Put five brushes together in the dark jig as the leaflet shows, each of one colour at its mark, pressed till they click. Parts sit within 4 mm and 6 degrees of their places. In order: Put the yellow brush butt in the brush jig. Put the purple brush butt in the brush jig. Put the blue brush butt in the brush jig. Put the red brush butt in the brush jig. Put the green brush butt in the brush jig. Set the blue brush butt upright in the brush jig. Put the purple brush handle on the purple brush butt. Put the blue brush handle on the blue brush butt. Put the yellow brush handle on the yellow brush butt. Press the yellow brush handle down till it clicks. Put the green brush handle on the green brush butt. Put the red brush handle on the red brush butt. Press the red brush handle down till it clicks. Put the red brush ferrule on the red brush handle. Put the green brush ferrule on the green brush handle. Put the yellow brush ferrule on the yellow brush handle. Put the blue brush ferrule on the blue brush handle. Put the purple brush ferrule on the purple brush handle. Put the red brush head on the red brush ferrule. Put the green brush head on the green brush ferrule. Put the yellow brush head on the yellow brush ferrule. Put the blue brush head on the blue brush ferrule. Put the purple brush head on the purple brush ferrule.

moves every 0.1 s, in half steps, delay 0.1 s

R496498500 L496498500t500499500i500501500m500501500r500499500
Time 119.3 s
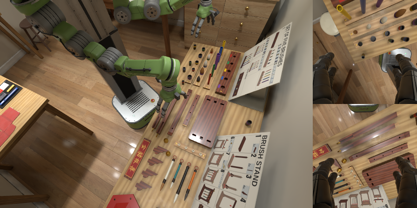C560 R493668343500600500577500564126t518426647i518574647m482574647r482426647e428625381 L549668474500600500423500436126t518574647i518426647m482426647r482574647e475628479

R478500497 L496506504500512500500t500494500i500506500m500506500r500494500
R452500493 L495518512500528500500t500488500i500512500m500512500r500488500
R421502486 L493528518500546500500t500488500i500512500m500512500r500488500
R401502483 L493532520500560500500t500491500i500511500m500511500r500489500
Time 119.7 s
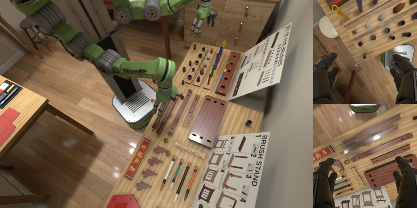C560 R487668342500600500577500564126t518426647i518574647m482574647r482426647e425628381 L549671475500600500415500447115t518565647i518435647m482435647r482565647e475629479

R389504480 L495532518500566498500t500494500i500511500m500511500r500489500
R385504480 L499528516500568498500t500495500i500511500m500511500r500489500
R385504480 L499528514500570500500t500495500i500511500m500511500r500489500
R387504480 L501526514500570500500t500494500i500511500m500511500r500489500
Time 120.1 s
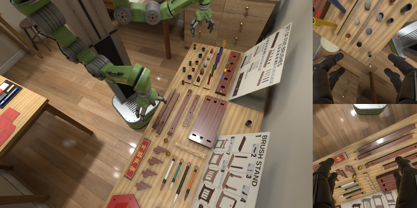C560 R465669338501600499577499564126t518426647i518574647m482574647r482426647e410635383 L549678479500600500400500492093t518557647i518448647m482448647r482552647e474636480

R389504478 L501526512500570500500t500493500i500511500m500511500r500489500
R389504478 L501524510500568500500t500492500i500511500m500511500r500489500
R387506478 L498524508500570500500t500491500i500512500m500512500r500488500e498514502
R387506480 L498522506500570498500t500491500i500512500m500512500r500488500
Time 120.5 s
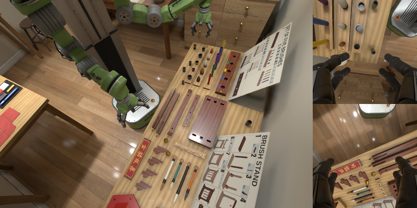C560 R443670334501600500577500564126t518426647i518574647m482574647r482426647e395636386 L549684481499600500409500540072t518548647i518460647m482460647r482540647e475642481

R385504480 L498522504500570498500t500491500i500511500m500511500r500489500
R385504478 L498524504500568498500t500490500i500505500m500505500r500495500
R387504478 L498524504500568500500t500488500i500504500m500504500r500496500
R389506480 L496524502500570500500t500499499i500503499m500503499r500497499
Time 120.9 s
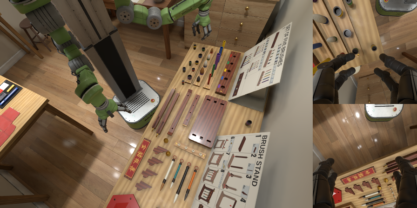C560 R420671329501600500577500564126t518426647i518574647m482574647r482426647e383637390 L549689482500600499439500579050t518537647i518471647m482471647r482529647e475645481

R389506480 L494524502500570500500t500490497i500518495m500518495r500482495
R387504478 L494524502500570498500t500497500i500501500m500501500r500499500
R389504478e467482512 L492526502500570498500t500490498i500511497m500511497r500489497e496534500
R393504482 L488528503502570498500t500499501i500492502m500492502r500508502e492532500
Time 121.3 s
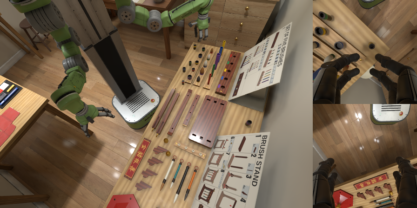C560 R397672325501600500577500564126t518426647i518574647m482574647r482426647e374637393 L549694483500600499485501599033t518528646i518480645m482480645r482520645e474650481

R407504485 L488530505502568500500e486526501
R427502486 L486532507500564500500
R454502493 L486530507500556500500i500496501m500496501
L488526507500544500500
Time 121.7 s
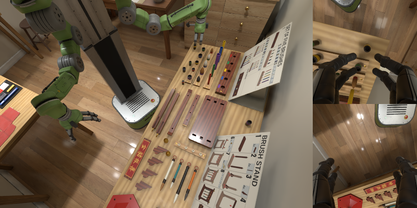C560 R380673322500600500577500564126t518426647i518574647m482574647r482426647e369635394 L546701484500600500532500595038t518527646i518474646m482474646r482526646e472656481

L490518505500526500500r500501500
L496508504500512500500
L498502502
hold
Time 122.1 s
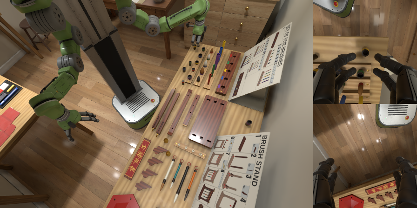C560 R379673322500600500577500564126t518426647i518574647m482574647r482426647e368635394 L545704484500600500547500588039t518528646i518473647m482473647r482527646e470658482

hold
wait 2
R496498500 L496498502
hold
hold
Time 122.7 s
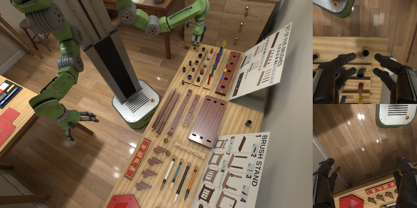C560 R379673322500600500577500564126t518426647i518574647m482574647r482426647e368634394 L545704484499600500547500588039t518528646i518473647m482473647r482527646e470658482

hold
L500514500
L502532498
L500536498500500498500
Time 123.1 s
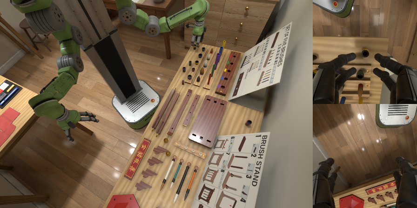C560 R379673321500600500577500564126t518426647i518574647m482574647r482426647e368634394 L545706484499600500547500588039t518528646i518473647m482473647r482527646e470658482

L500530500
L498516502
hold
hold
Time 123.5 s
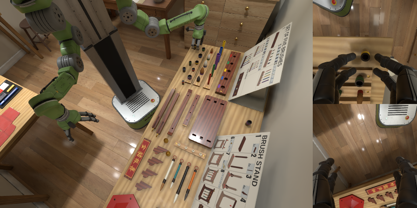C560 R379673321500600500577500564126t518426647i518574647m482574647r482426647e368634394 L545711484500600500547500588039t518528646i518473647m482473647r482527646e469660482

hold
L498500500t500498500i500503500m500503500r500498500
L498502500t500492500i500509500m500509500r500492500
Lt500489500i500512500m500512500r500488500
Lt500489500i500512500m500512500r500488500
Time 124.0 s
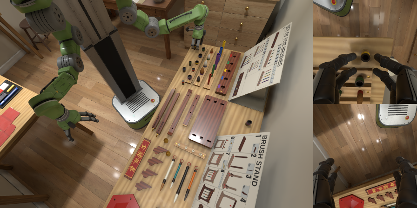C560 R379673321500600500577500564126t518426647i518574647m482574647r482426647e368634394 L545712484500600500547500588037t518527646i518474647m482474647r482527646e469661481

Lt500494500i500502499m500502499r500495500
Lt500497499i500506498m500506498r500495498
Lt500494497i500511495m500509496r500492496
Lt500493496i500515494m500513495r500489495
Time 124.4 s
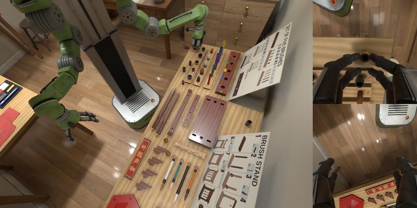C560 R379673321500600500577500564126t518426647i518574647m482574647r482426647e368634394 L545712484500600500547500588018t518517647i518483647m482485646r482515646e469661482

Lt500493497i500513495r500492497
L500496500t500491497i500513496m500506498r500495498
L500482502t500494499i500508498m500500501r500501501
L498466502t500497499i500504499m500496502r500504502
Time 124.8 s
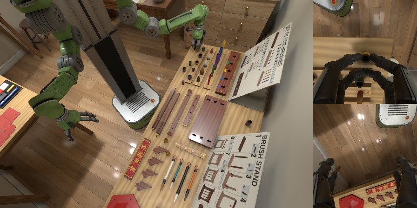C560 R379673321500600500577500564126t518426647i518574647m482574647r482426647e368634394 L545712484500600500547500588015t518516646i518486646m482494643r482508643e469660481

L496440500500498500500
L496420498
L496402498500498500500t500495499i500507498m500499500r500499500
L494396498500496502500t500494498i500508497m500502499r500498499
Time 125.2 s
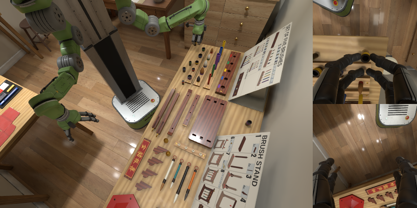C560 R379673322500600500577500564126t518426647i518574647m482574647r482426647e368634394 L545701484501600500546499589016t518517646i518485646m482491644r482511644e470657481

L494394498500494502500t500493498i500510497m500504499r500496499
L494400498t500492497i500511496m500505498r500496498
L494420498500498502500t500492497i500512495m500505498r500495498
L494442500500498502500t500491497i500513495m500504498
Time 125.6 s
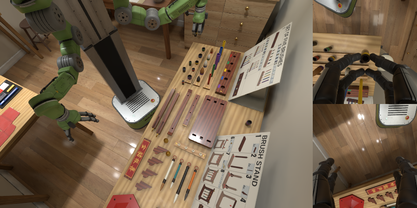C560 R379673321500600500577500564126t518426647i518574647m482574647r482426647e368634394 L544680483501600500544499590015t518516646i518485646m482494643r482508644e472645481

L496468500i500514495m500505498r500495498
Lt500493498i500509497m500501500r500499500
Lt500496499i500506499m500497502r500503502
hold
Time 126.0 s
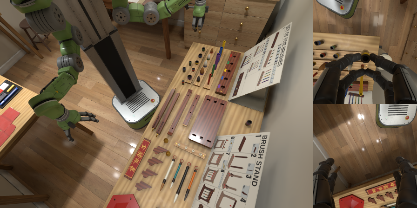C560 R379673321500600500577500564126t518426647i518574647m482574647r482426647e368634394 L544672483500600500543499590015t518516646i518485646m482494643r482507643e472637481

L498498502m500498501r500502501
B505500500
B512500499
B522500498
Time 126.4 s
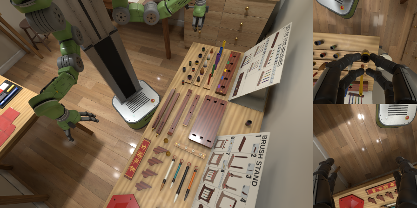C560 R379673321500600500577500564126t518426647i518574647m482574647r482426647e369634393 L544672483500600500543500590016t518516647i518485647m482492645r482510645e472637481

B531500497
B539501497
B546501497
R502502498 B552501496
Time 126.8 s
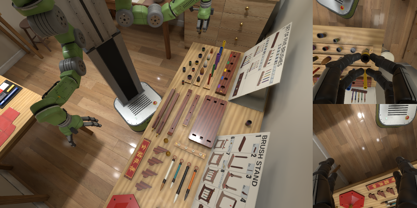C560 R385673313500600500578500563126t518426647i518574647m482574647r482426647e376634385 L551672473500600500544500590016t518516647i518485647m482492645r482510645e480637471

B555500496
B558500495
L498498500 B560501495
B560501495
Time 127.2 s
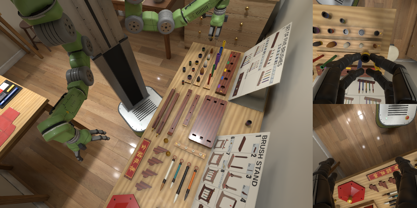C560 R398673295500600500578500562126t518426647i518574647m482574647r482426647e389634368 L566672454500600500545500590016t518516647i518485647m482492645r482510645e494637453

B558501496
B555500496
B550500496
B544500496
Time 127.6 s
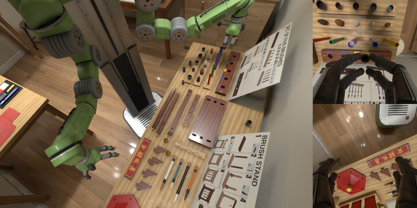C560 R412673276500600500579500561126t518426647i518574647m482574647r482426647e403634349 L582672433500600501546500589016t518516647i518485647m482492645r482510645e510637433

B537501497
B529501498
B521500499
B511500499
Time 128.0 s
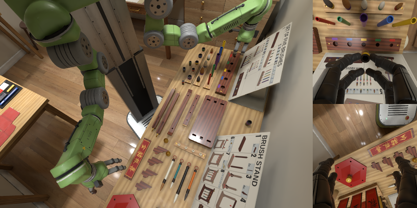C560 R420673264500600500580500560126t518426647i518574647m482574647r482426647e413634337 L592672419500600501547499589016t518516647i518485647m482492645r482510645e520637420

hold
hold
hold
hold
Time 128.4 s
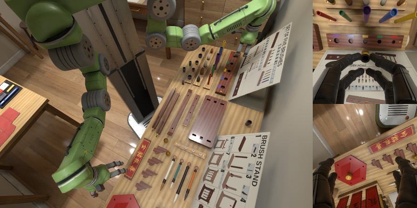C560 R422673262500600500580500560126t518426647i518574647m482574647r482426647e414634335 L593672417500600500547500588016t518516647i518485647m482492645r482510645e521637418

hold
hold
hold
hold
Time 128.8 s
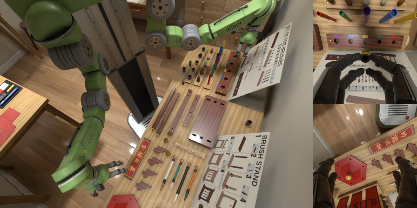C560 R422673262500600500580500560126t518426647i518574647m482574647r482426647e414634335 L593672417500600501547500588016t518516647i518485647m482492645r482510645e521637418

hold
hold
L498522502
L498548502e490530501
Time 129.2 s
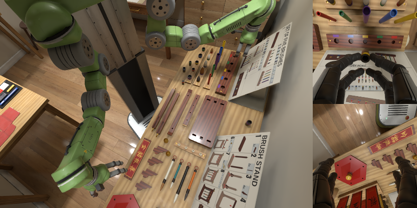C560 R421673262500600500580500560126t518426647i518574647m482574647r482426647e414634335 L593672417500600500547500588016t518516647i518485647m482492645r482510645e521637418

L496574502
L494586504t500495498i500507497r500499499e480538501
L494588504t500494498i500509497m500502499r500498499
L496582506t500493497i500510496m500503498r500497498
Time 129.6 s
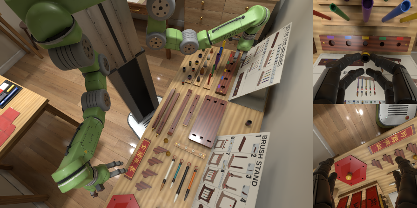C560 R422673262500600500580500560126t518426647i518574647m482574647r482426647e414634335 L593686417499600500547500588016t518516647i518485647m482492645r482510645e519645418

L496566504t500492497i500511496m500504498r500496499
L496546502t500491497i500513495m500505498r500496498
L496524500i500514494m500505498r500495498
L498508500t500494498i500510497m500501500r500499500
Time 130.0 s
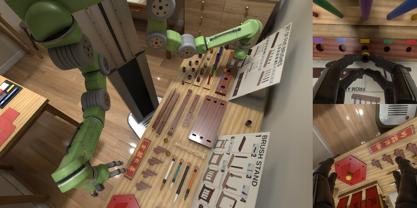C560 R422673262500600500580500560126t518426647i518574647m482574647r482426647e414634335 L592700418500600500547500588015t518516646i518485647m482494643r482507644e517651418

Lt500496499i500506498m500497501r500503501
hold
L496500502
L494504502
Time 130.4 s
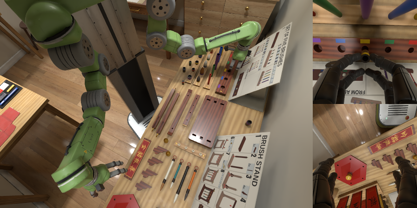C560 R422673262500600500580500560126t518426647i518574647m482574647r482426647e414634335 L592701418500600500547500588015t518516647i518485647m482493644r482509644e516652418

L490510505500500502500
L492514502
L496516502
L500516500
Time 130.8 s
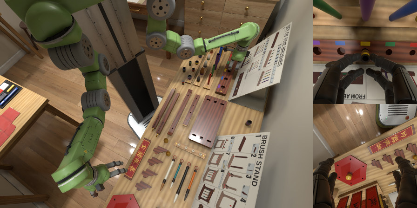C560 R422673262500600500580500560126t518426647i518574647m482574647r482426647e414634335 L591703418499600501547500588015t518516647i518485647m482492644r482510644e515652418

L498518502
L498522500
L498524500
L498522502
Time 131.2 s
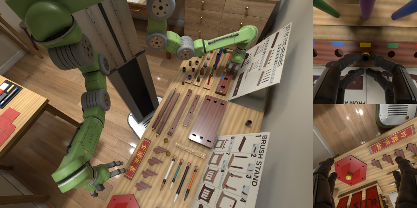C560 R422673262500600500580500560126t518426647i518574647m482574647r482426647e414634335 L591707418499600501547500588015t518516647i518485647m482492644r482510644e515654418

L500514502
L498508500
L498502500
Lt500495498i500507498m500501500r500499500
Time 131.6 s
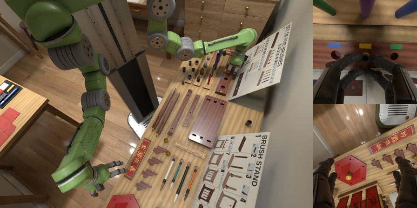C560 R422673262500600500580500560126t518426647i518574647m482574647r482426647e414634335 L591710418499600501547500588015t518516647i518485647m482492644r482510644e515655418

Lt500494497i500508497m500502499r500498499
Lt500495498i500507498
Lt500498500i500502500m500501500r500499500
L498498502t500501500i500499500m500498500r500502500
Lt500502500i500498500m500497501r500503501
Lt500502500i500498500m500496501r500504501
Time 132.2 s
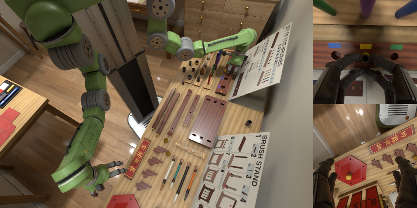C560 R422673262500600500580500560126t518426647i518574647m482574647r482426647e414634335 L591710418499600501547500588017t518517647i518484647m482492644r482509644e515655418

Lt500503500i500497500m500496501r500504501
Lt500505500i500494500m500491501r500507501
L500496500t500510500i500487499m500485501r500514501
L498492500498500498500t500509500m500484501r500515501
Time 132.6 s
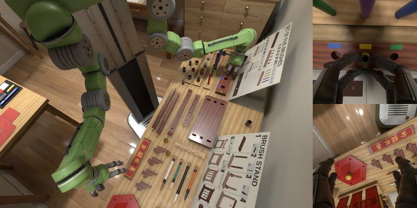C560 R422673262500600500580500560126t518426647i518574647m482574647r482426647e414634335 L591711418499600501547500588025t518521647i518480647m482486645r482515645e515655418

L498474498i500492500m500488501r500512501
L496454492m500493501
L493450476t500501500
L486458459
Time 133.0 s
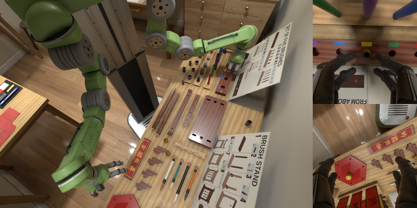C560 R422673262500600500580500560126t518426647i518574647m482574647r482426647e414634335 L591704417500600500547500588043t518529647i518471647m482472646r482528646e514653418

L478474435
L471484413500500500500m500499500
L465494404
L460498400
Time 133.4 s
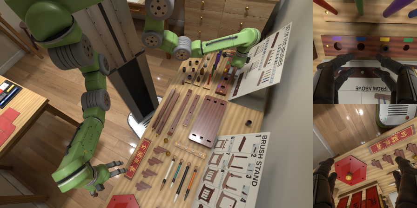C560 R422673262500600500580500560126t518426647i518574647m482574647r482426647e414634335 L586699402500600501547499588043t518529647i518470647m482471646r482529646e512651415

L456500400
L453500402
L451502405498498500500
L453502404498494500500e491500482
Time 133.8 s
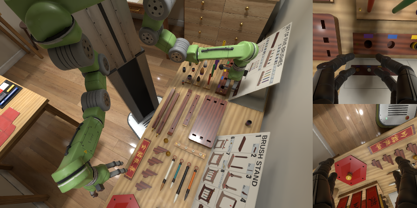C560 R422673262500600500580500560126t518426647i518574647m482574647r482426647e414634335 L577699382501600501546499589043t518529647i518470647m482471646r482529646e507650412

L453502404498488502500e497498478
L457500404498482502500e503496474
L465498408498476500500
L475498413498470500500
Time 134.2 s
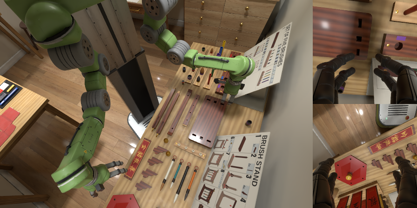C560 R421673262500600500580500560126t518426647i518574647m482574647r482426647e414634335 L568700361501600501537499593043t518529647i518470647m482471646r482529646e506649407

L492496426498464500500
L509496439498462500500
L523494453498462500500
L534494462496462500500
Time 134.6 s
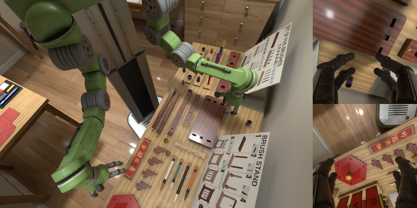C560 R421673262500600500580500560126t518426647i518574647m482574647r482426647e414635335 L567699348501600501516499599043t518529647i518470647m482471646r482529646e511646400

L542494468498462500500
L546494471498462500500
L551494473498462498500
L555494475498462498500
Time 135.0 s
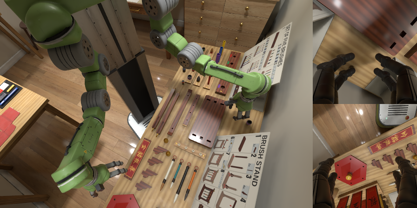C560 R422673262500600500580500560126t518426647i518574647m482574647r482426647e414635335 L576698340499600501485499599043t518529647i518470647m482471646r482529646e519642392

L557496475500460498500
L559498475500462498500
L557510477498466498500
L553520479498470498500
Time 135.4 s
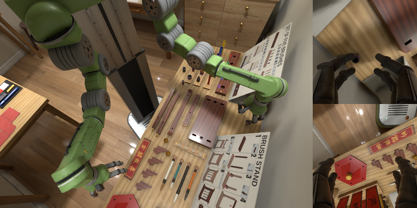C560 R422673262500600500580500560126t518426647i518574647m482574647r482426647e414635335 L588698334500600501459499591043t518529647i518470647m482471646r482529646e529636385

L541530484500478498500
L527534488498488498500
L512524497
hold
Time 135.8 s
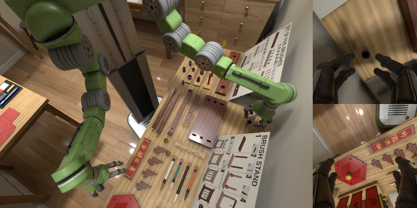C560 R422673262500600500580500560126t518426647i518574647m482574647r482426647e414635335 L596705330499600500447499585043t518529647i518470647m482471646r482529646e537633379

L498498502
hold
L498502502
L502516506
